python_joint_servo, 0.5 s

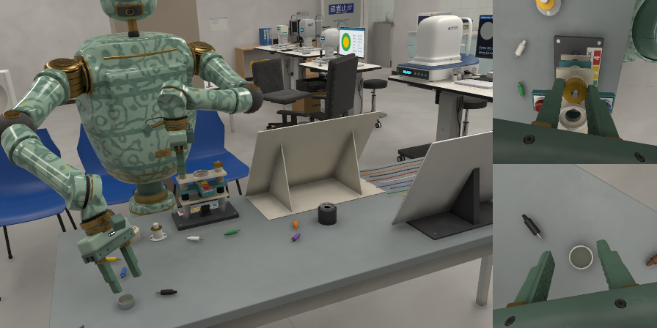R joints 78 46 -93 62 -106 58 -23, 619 -364 69, 33 14 -93, 40 -92 0, 52. L joints 74 2 -78 98 116 -130 -162, 371 -60 175, -1 0 -100, -87 49 0, 26. Torso joints 357. Base. Camera 1423 -637 603, -74 58 -34, 63 77 -7
right.servo_j([1.362, 0.803, -1.621, 1.087, -1.855, 1.005, -0.406])
right.gripper.move(0.052)
left.servo_j([1.293, 0.033, -1.357, 1.708, 2.033, -2.266, -2.820])
left.gripper.move(0.026)
torso.move(0.357)
base.move(0.000, 0.000, 0.000)

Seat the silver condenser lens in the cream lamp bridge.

right.servo_j([1.271, 0.762, -1.598, 0.988, -1.813, 0.925, -0.457])
left.servo_j([1.324, 0.034, -1.356, 1.718, 2.065, -2.270, -2.814])
left.gripper.move(0.035)
